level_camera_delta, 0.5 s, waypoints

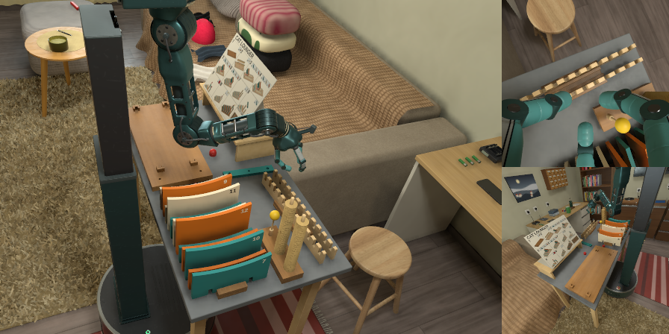R 269 973 1128, 44 89 -11, -45 11 -89, 36, tips 0 -26 152, 23 13 152, -23 13 152. Base. Camera 2014, 8 66 75, 99 -11 0

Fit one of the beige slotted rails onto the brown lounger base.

R553659512507562523500i500500500m500500500 B500500500
